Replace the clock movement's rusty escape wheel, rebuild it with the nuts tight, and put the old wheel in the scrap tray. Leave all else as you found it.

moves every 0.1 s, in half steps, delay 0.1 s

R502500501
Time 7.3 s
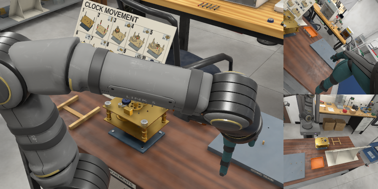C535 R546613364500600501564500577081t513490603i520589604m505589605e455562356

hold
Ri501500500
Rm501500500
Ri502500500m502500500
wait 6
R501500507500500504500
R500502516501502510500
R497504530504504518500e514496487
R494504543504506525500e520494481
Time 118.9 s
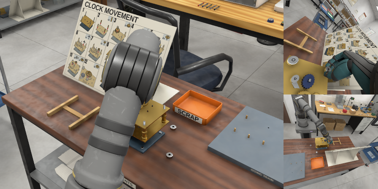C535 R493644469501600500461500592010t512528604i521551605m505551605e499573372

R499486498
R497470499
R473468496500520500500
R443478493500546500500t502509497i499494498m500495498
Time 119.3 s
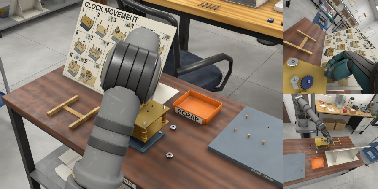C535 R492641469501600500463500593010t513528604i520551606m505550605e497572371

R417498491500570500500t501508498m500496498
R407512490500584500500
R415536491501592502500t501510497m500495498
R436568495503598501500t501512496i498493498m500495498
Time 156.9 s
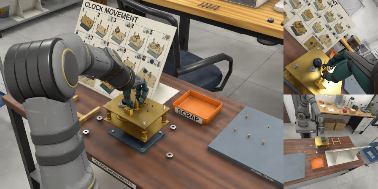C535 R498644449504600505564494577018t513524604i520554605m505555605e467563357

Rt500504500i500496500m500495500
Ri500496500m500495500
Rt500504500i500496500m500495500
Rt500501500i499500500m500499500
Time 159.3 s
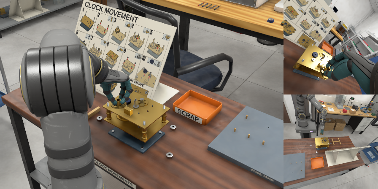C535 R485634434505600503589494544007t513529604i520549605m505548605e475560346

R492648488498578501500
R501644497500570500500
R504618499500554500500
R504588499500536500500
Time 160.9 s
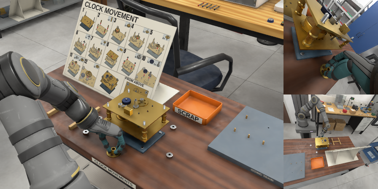C535 R482671430506600499598494483008t512528605i521550606m505549605e447577370

R502480499t500498500i500502500m500503500
R502460499t500501500i500499500m500500499
R502440499500498500500t500496500i500505500m500505500
R502424499500494500500t500498500i499502500m500502500
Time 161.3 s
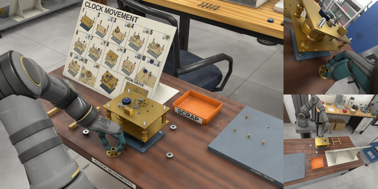C535 R482669430506600499598494483011t512527605i521551606m505551605e448576369

R502398499500486500500t500497500i499504500m500504501
R504374499500480500500t501500500i500501500m500501500
R504354499500474500500
R508350504498472501500i500499500
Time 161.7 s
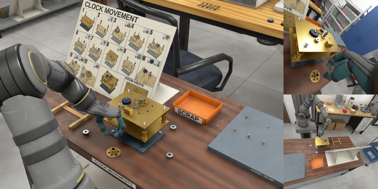C535 R482653430506600500599494490017t512524605i520554606m506554606e455568361

R528368529497470499500
R552398559499470498500e520494496
R577442589499470498500
R587482602500470500500
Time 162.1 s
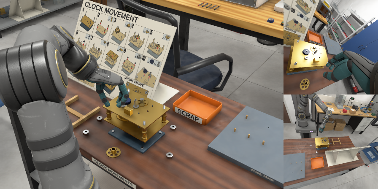C535 R485630434506600500600494507016t513525605i520553606m505554605e464563354

R573526584500472500500
R549558554502476499500
R522568524502484499500
R509562510
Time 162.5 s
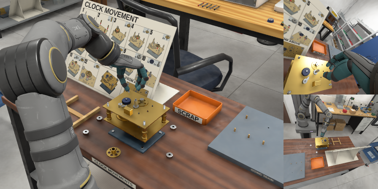C535 R497633448506600501597494524016t513525605i520553606m505554605e461567364

R505552503
R502544499
R502530499
R502516499t500504500i500496500m500497500
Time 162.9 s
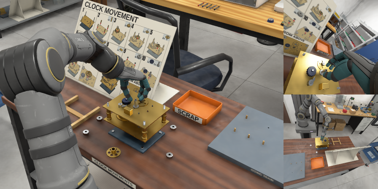C535 R498641449506600501596494526016t513525605i520553606m505554605e460569366

Rt500506500i500494500m500495500
Rt500506500i500494500m500495500
Rm500495500
Rt500505498i499497499m500498499
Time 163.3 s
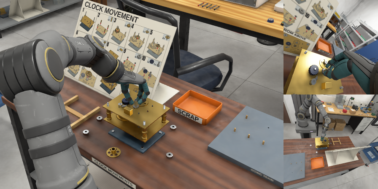C535 R498643449506600501596494526007t513530605i520548606m506550605e459569367

Rt500501500i500499500m500498500
hold
Ri500499500m499500500
Rt500505498i499497499m500499499
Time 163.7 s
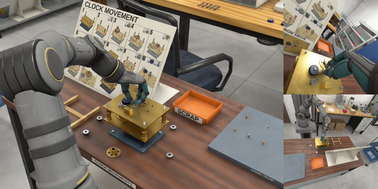C535 R498643449506600501596494526004t513531605i520547606m506548605e459569367

hold
Ri500497499m500498499
Rt500504499m500497499
Rt501506499i500496499m500496499
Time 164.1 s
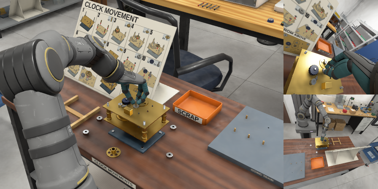C535 R498643449506600501596494526002t513533604i520546606m505547605e459569367

R502490499t501506498i499496499
R502472499t501505498i499497499m500498499
R502456499t500504499i499498499
R504448499t500503499
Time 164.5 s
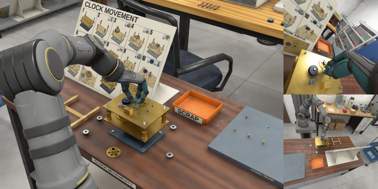C535 R498642449506600501596494526000t513533604i520545606m506546605e460569366

R499450504m500499500
R492456515t500502499i500499500
R475466541
R454480573
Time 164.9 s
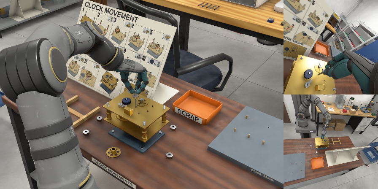C535 R498633450506600502596494526001t513532604i520546605m506547605e461567364

R435500600t500502500
R426524616
R432562604m500499500
R450606579
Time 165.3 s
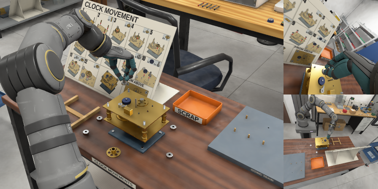C535 R488632465506600501596494526002t513532605i521546606m506547605e457577377

R466636553
R478646536
R483630526t500502499
R489602518
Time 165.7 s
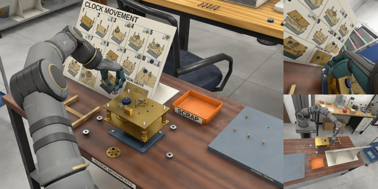C535 R480652476506600501596494526002t513532605i521546606m506547606e454592389

R495572512
R499552504
R501534502
R500518500
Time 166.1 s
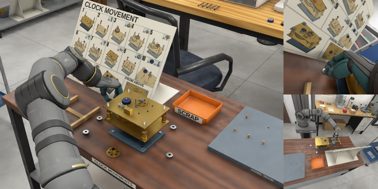C535 R479668479506600501596494526002t513532604i521546606m506547606e453601393

hold
hold
hold
Rt500501500i500499500
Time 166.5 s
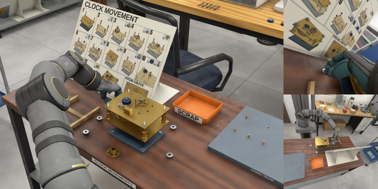C535 R479669479506600501596494526002t513532604i521546606m506547606e453601393

Ri500499500m500500499
Rt500499500i500501500m500501500
Rt500499500i500502500m500502500
Rt500498500i500503500m500502501
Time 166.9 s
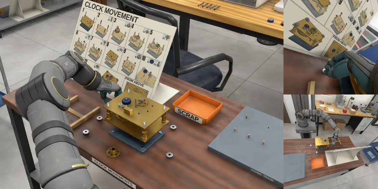C535 R479669479506600501596494526004t513531605i521547606m506548605e453601393

R502496499t500497500i500503500m500503500
R502480499t500494500i500507500m500506500
R503460497t500499500i499502500m500501500
R504440494t500496500i499505500m500504500
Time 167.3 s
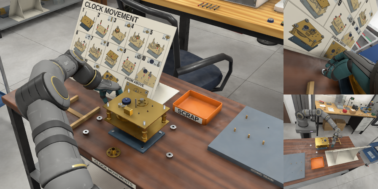C535 R479668479506600501596494526012t513527605i521551606m506552606e453601393

R507424489t500499500i500502500m500501500
R511398482501502502500t500494500i500506500m500506500
R516378472499504503500t500499500i500501500m500501500
R528372451499506504500t500494500i500505500m500506500
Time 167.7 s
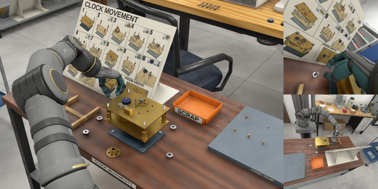C535 R480654477505600502596494526019t513524605i520556606m506555606e453595390

R539382431499506503500t500495500i500505500
R550420406499506503500t500495500e508410420
R555460396497504503500
R547500411497504503500
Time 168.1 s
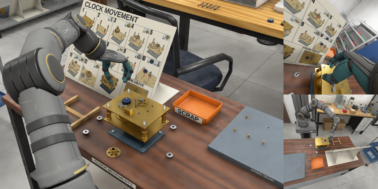C535 R486636465504600502597496523029t513519605i520560606m506560606e456580380

R533520439
R519536469
R508542487
R504546494
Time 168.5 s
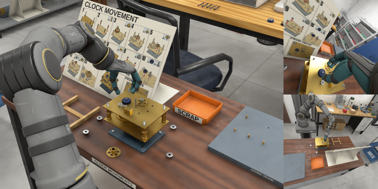C535 R491640455503600501598497522030t513518605i520561606m506560606e457573371

R501544497
R502530499
R502516499t500504500i500495500m500496500
Rt500506500i500493500m500494500
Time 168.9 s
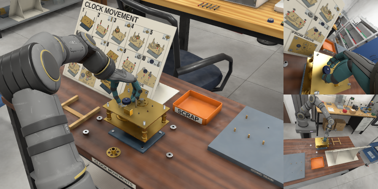C535 R491646455503600500598497522030t513518605i520561606m506560606e456574372

Rt500506500i500492500m500494500
Rt500505499i500492499m500494499
Rt500502499i500497499m500498499
R502500499t501506498i499496498m499497498
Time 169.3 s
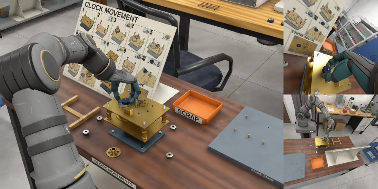C535 R491646455503600500598497522020t513522605i521554606m506554606e456574373

Rt501508498i499496498
hold
Ri499495499
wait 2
R502482499
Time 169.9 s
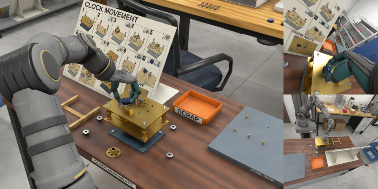C535 R491646455503600500598497522019t513522604i520554606m505554605e456574373

R501464497
R494454494
R483454487
R452466467
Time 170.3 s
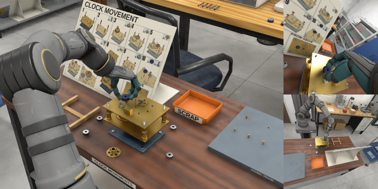C535 R491642455503600500598497522019t513522604i520554606m505554605e457573371

R420478448
R391492430
R385510423
R412558440
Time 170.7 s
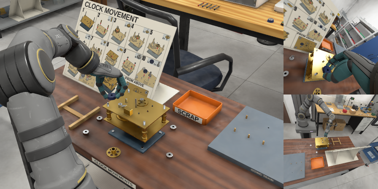C535 R479637448503600501598497522019t513522604i520554606m505554605e456569363

R449608464
R480640483
R494640494e445548539
R501616496
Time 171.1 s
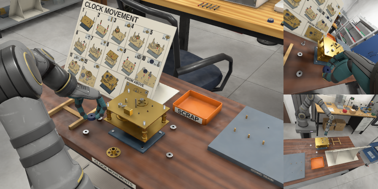C535 R467652440503600500598497522019t513522604i520554606m505554605e451570362

R501586497
R504558499
R502542499
R502526499
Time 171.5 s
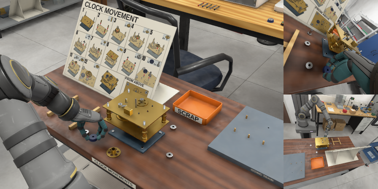C535 R467669440503600500598497521019t513522604i520554606m505554605e444577367

hold
hold
Rt499507499m501498500
hold
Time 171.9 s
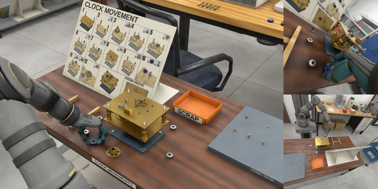C535 R467672439503600500598497522019t513522604i520554606m505554605e443579368

hold
Rt501504499i500497499m500499499
Rt501500500i500501500m499500500
Rt501499500m499501500
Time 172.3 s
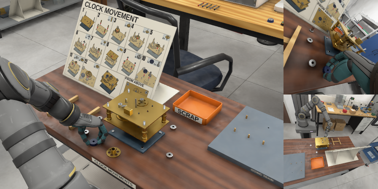C535 R467672439503600500598497522019t511522605i520554606m506555605e443578368

R502496499t501498500i500502500m500502500
R502480499t500498500i500502500m500502500
R502460499t500501500i500499500m500499500
R504436501502494499500t500498500i500505500m500503500
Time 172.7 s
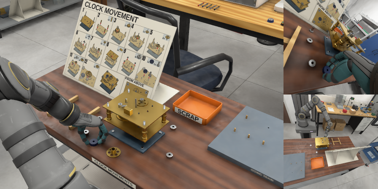C535 R467671439503600500598497521024t512520605i521556606m505556605e443578368

R506418500503488497500t500499500i500503500m500502500
R510390499504476492500
R513368500505468488500t501501500i499499500
R515350500504462486500
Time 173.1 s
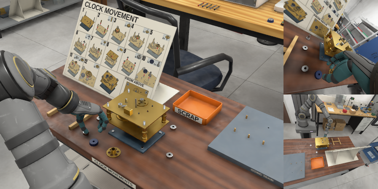C535 R467658440504600502596495528027t512519605i521559606m505558605e448572362

R519346500504460486500t500502500i500498500m500499500
R540360502506458486500
R569384505508456485500t500501500
R603440507510454486500
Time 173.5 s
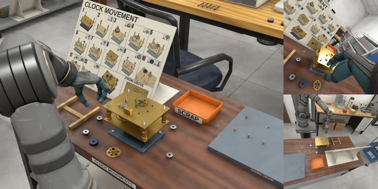C535 R472631440512599508585486551024t513521605i520557606m505558605e469561348

R621494510510454486500
R603548507509460489500
R566576504508466491500
R534578500504478494500
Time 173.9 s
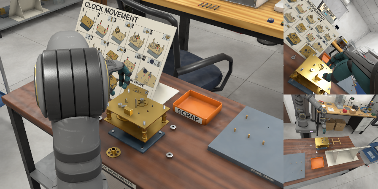C535 R488628442516597516570478568023t513521605i520557606m505557605e482560343

R514564498503488497500
R508548498
R504540499
R503536501
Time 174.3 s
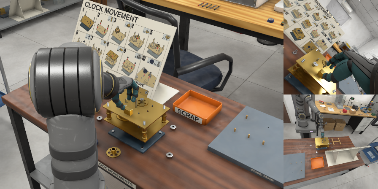C535 R493640442517597520562474574023t513521605i520557606m505557605e478560345

R502534499
R502524499
hold
hold
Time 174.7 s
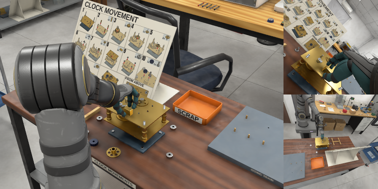C535 R492645442517597520562474574022t513523604i520557606m505557605e474560348

hold
Rt500500501i500496500m500497500
R503506503500500500500t500502501i500494500m500495500
Ri500493500m500495500
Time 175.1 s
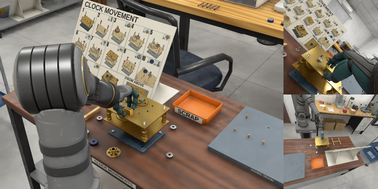C535 R492645441516597520562474574019t513524604i520555606m505556605e474560348

Rt500503500i500498499m500499499
Rt500503500
Rt500503500i499500499m500501500
Rt500503501
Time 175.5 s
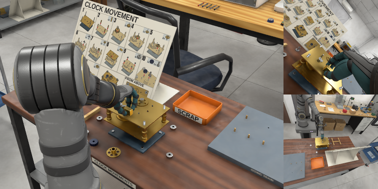C535 R492646442516597520562474574013t513529604i521554605m505554605e473560348

Rt500498500
Rt501506498i499495499m500496499
Rt502514494i499490497m500492496
Rt503520491i498488496m500489495
R504502499503500497500
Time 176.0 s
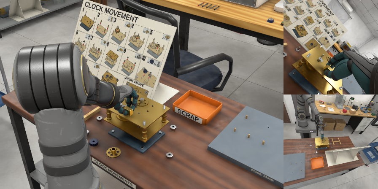C535 R492646442516597520562474574009t513531603i520553605m505553605e473560348

R502500499512500490500t502519492i498488496
R502496499517500486500
R499494498520500483500
R500488500517500486500
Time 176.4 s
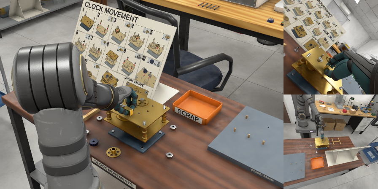C535 R492646442521594525560467572008t513532603i520552605m506553605e473560348

R500480500
R502470499
R502464499
R502458499
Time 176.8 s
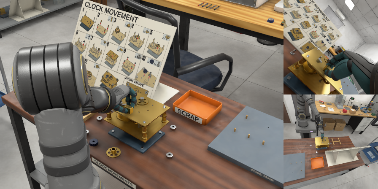C535 R492644442526592530559460570009t513532603i520553606m506553605e474560347

R502450499
R502454499e546498479
Re532500488
hold
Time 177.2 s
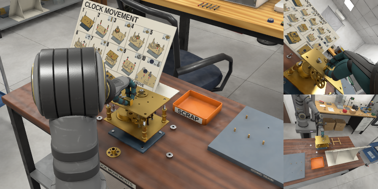C535 R493636442526592530559460570009t512532603i520553606m506554605e482560343

hold
hold
hold
R487488506504500499500
